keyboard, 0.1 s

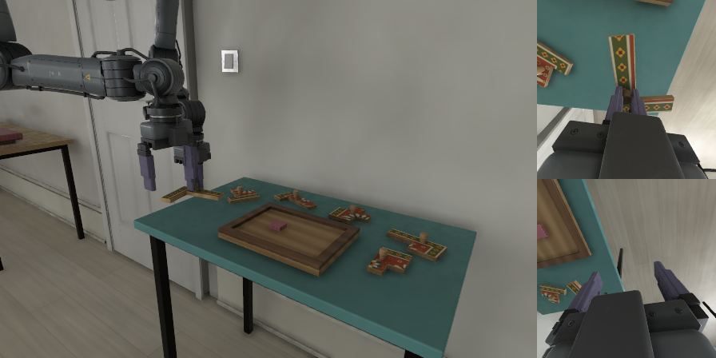R -208 229 691, 0 100 0, -63 0 -77, 94. L -215 331 938, 0 100 0, -63 0 -77, 16. Base. Camera 434, 0 32 95, 100 0 0

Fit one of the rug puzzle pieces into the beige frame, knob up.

L> x16 B -4 6 -2.2
